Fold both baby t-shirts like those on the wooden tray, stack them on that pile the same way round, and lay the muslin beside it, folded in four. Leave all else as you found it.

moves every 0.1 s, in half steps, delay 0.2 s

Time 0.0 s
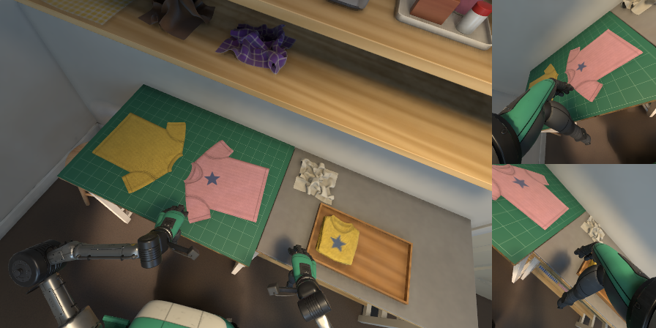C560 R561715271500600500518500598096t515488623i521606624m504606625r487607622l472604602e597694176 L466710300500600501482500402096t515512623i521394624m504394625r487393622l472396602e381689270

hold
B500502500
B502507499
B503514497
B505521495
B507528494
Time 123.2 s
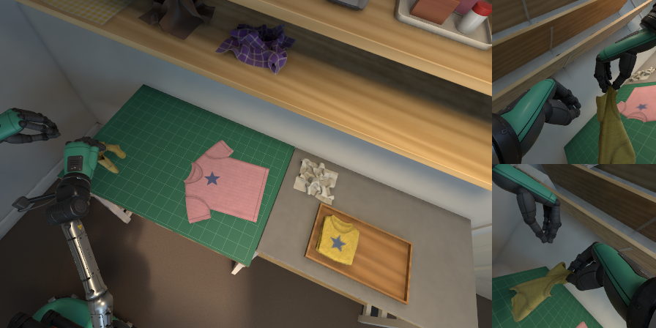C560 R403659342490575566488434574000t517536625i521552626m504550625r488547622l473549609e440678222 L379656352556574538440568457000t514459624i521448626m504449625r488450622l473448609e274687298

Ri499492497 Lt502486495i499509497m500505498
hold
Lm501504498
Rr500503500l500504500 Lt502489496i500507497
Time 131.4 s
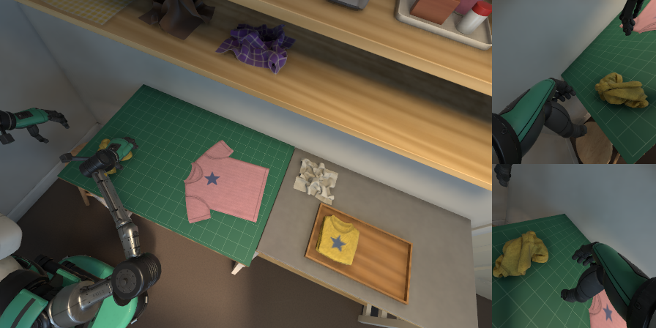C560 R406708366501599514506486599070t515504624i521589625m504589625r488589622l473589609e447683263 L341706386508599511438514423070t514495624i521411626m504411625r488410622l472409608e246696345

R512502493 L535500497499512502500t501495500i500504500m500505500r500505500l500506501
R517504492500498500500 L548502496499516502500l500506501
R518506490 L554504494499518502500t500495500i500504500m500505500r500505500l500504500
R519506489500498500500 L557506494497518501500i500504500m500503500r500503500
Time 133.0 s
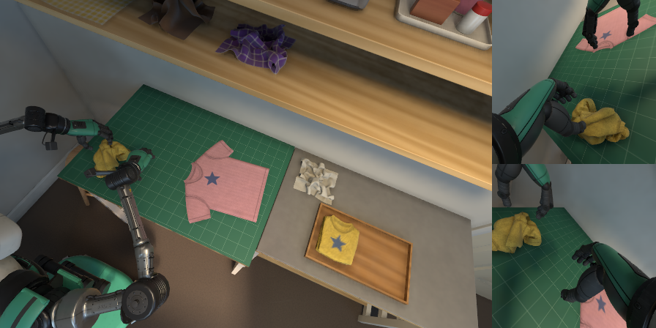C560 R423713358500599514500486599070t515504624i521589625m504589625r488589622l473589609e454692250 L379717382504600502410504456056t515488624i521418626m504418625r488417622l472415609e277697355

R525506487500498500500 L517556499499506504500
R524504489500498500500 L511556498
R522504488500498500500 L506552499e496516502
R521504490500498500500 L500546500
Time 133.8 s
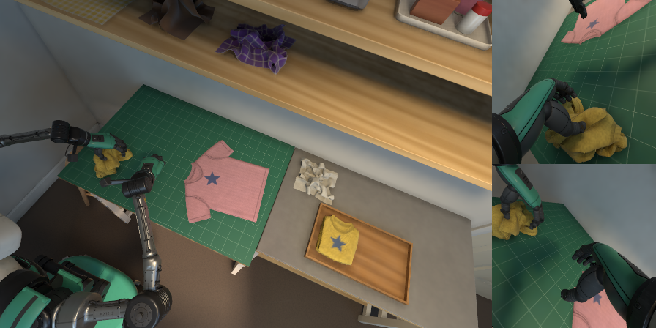C560 R434715353499599514498486599070t515504624i521589625m504589625r488589622l473589609e456697243 L384738381500600500407500462056t515488624i521418626m504418625r488417622l472415609e280705357

hold
R498498499
hold
Lt500499500i500502500m500502500r500502500l500502500
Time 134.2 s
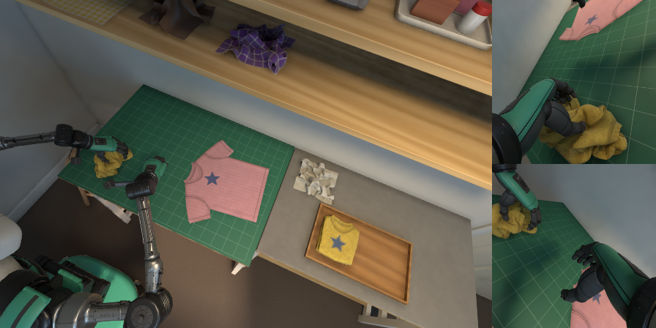C560 R436716352499599514497486599070t515504624i521589625m504589625r488589622l473589609e456698242 L385742382500600500407500462056t515488624i521418626m504418625r488417622l472415609e280707357

L498502499t500493500i500503500r500507500l500506500
Lt501484498i500508499m500504499l500506500
L497504498t502472494i499514498m500508498r500506500l500505500
Lt503465489i499520496m500512498r500505500l500505500
L496504499t502477492m500511498r500506500l500506500
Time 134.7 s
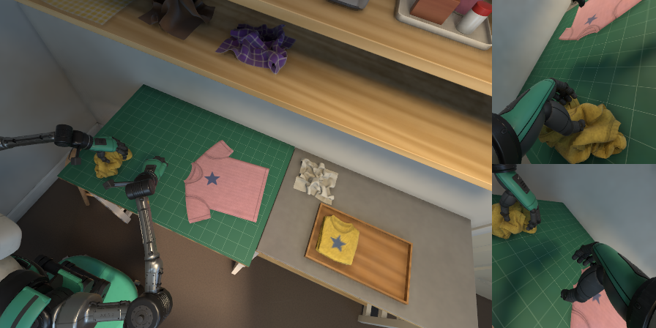C560 R436716352499599514497486599070t515504624i521589625m504589625r488589622l473589609e456698242 L384742381500600500407500462046t515482624i521422625m504420625r488422622l472420609e280707357

L496502499t500494499i500507499m500508500r500508500l500508500
L497502498t498507504i500500501r500509500l500508500
L497502498t498509505i500499501l500507500
L497502498t499510504i500497501m500499501r500502500l500502500
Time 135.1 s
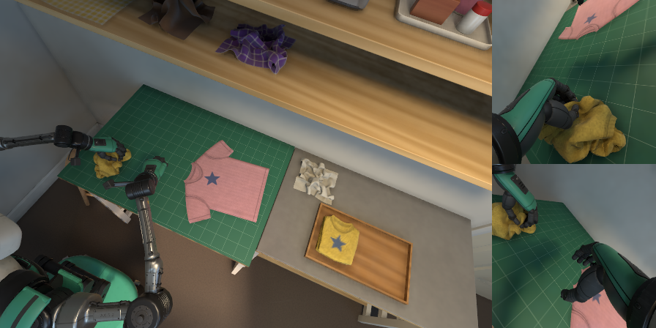C560 R436716352499599514497486599070t515504624i521589625m504589625r488589622l473589609e456698242 L384743381500600500407500462003t518453617i520438623m504433623r488429622l472427609e279707357

L495500497t499512504i501496502r500498500l500499500
L495498497t499513503i501495502m500498501r500497500l500497500
L494498498t499507502i501499501m500501501r500500499l501500500
L494500498t500499500m500500501r500505500l500504500
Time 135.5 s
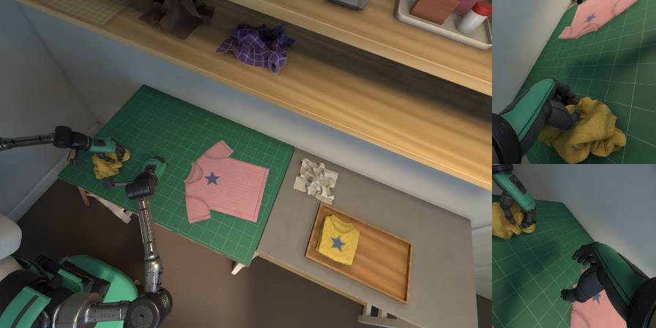C560 R436716352499599514497486599070t515504624i521589625m504589625r488589622l473589609e456698242 L383744381500600500407500462015t516465622i520436624m504434624r488434622l472432609e278708357

L494500498t501489498i500505499m500502500
L494500498t502477493i499511497m500505498
L493498496t504468486i499516494m500509496l500502500
L493498496t504471485i499516494m500510496r500502500l500502500
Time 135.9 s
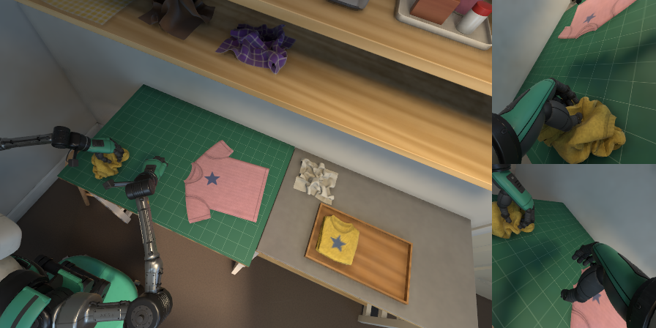C560 R436716352499599514497486599070t515504624i521589625m504589625r488589622l473589609e456698242 L382744380500600500407500462018t515468623i521435625m504434625r488437622l472434609e277708357

L495498497i499515494r500503500l500503500
L494500498m501506499
L494500498t503478488i499517494r500503500l500503500
L494500498t504478487i500518493m501506498
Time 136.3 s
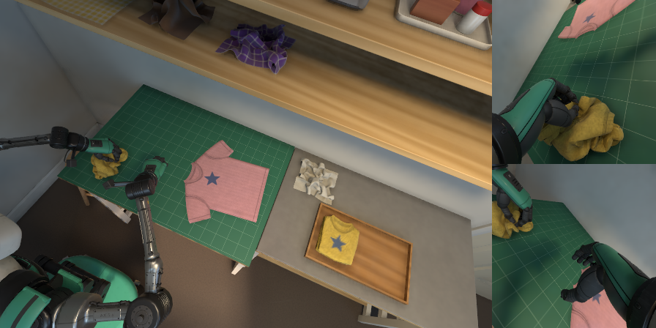C560 R436716352499599514497486599070t515504624i521589625m504589625r488589622l473589609e456698242 L381744380500600500407500462000t516452619i521440624m504441622r488439622l472437609e275708357

Lt504477487i500519493m500507497r500502500l501503500
Lt504476486r500502500
Lm500507497
Li498520492m500508497r500502500l500502500
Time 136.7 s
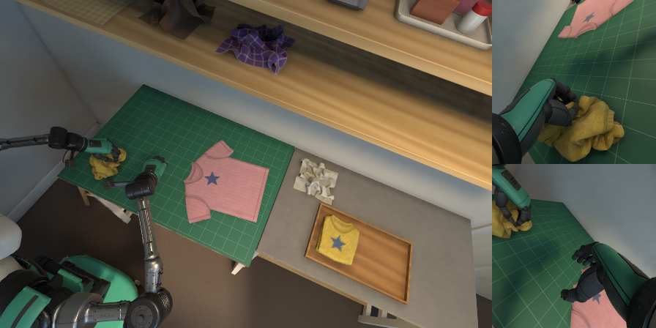C560 R436716352499599514497486599070t515504624i521589625m504589625r488589622l473589609e456698242 L380744380500600500407500462000t517452619i522440624m504442623r488442622l472440609e274708357

Lt503476486
Li498521492m501508497
Lr500501499
Lt504475485m501508497l500501500
Li501522491r500501500
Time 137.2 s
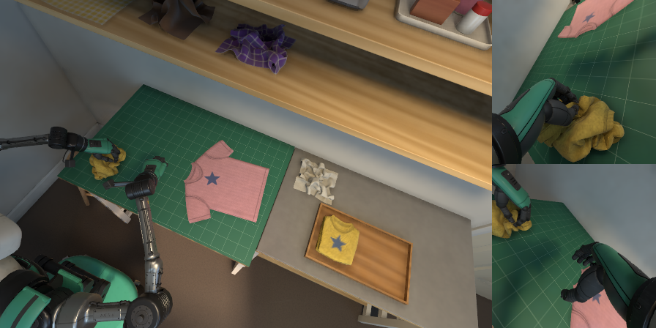C560 R436716352499599514497486599070t515504624i521589625m504589625r488589622l473589609e456698242 L380744380500600500407500462000t516451620i520439625m503443624r488444622l473443609e274708357

Lr500501500
Ll500501500
Lr500501500
hold
L501496498
L506486499
L509478497i501523490m501509496
L511476498
